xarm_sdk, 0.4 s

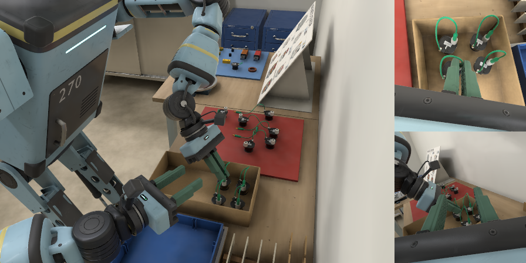R 460 -191 180, 50 87 0, 87 -50 0, 43. L 496 -42 61, 60 -23 -77, -34 -94 1, 6. Base. Camera 644 -654 667, -26 76 -60, 95 30 -4
right.set_servo_cartesian([459.9, -190.6, 180.5, 4.4, -89.9, -124.4])
right.set_gripper_position(334)
left.set_servo_cartesian([496.3, -42.1, 61.4, 178.9, -39.8, -18.9])
left.set_gripper_position(46)
base.move(0.0, 0.0, 0.0)

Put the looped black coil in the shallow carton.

right.set_servo_cartesian([460.0, -190.7, 180.5, 2.2, -89.8, -122.2])
left.set_servo_cartesian([496.2, -42.1, 55.9, 178.9, -39.8, -18.9])
left.set_gripper_position(123)
